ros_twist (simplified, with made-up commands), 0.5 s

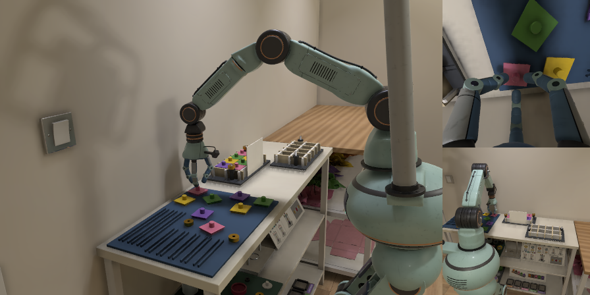R 577 112 57, 0 0 -100, 61 79 0, 30, tips 0 -23 147, 20 11 147, -20 12 146. Base. Camera -110 1157 537, 47 -84 -28, -88 -48 -4

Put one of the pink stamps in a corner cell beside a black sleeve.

twist: {linear: {x: 0.003, y: -0.002, z: -0.024}, angular: {x: 0.00, y: 0.00, z: 0.00}}
gripper: {position: 0.029}
thumb: {thumb_x: 0.000, thumb_y: 0.004, thumb_z: 0.001}
index: {index_x: -0.005, index_y: -0.002, index_z: 0.001}
middle: {middle_x: 0.004, middle_y: -0.002, middle_z: 0.000}
cmd_vel: {linear: {x: 0.000, y: 0.000}, angular: {z: 0.000}}
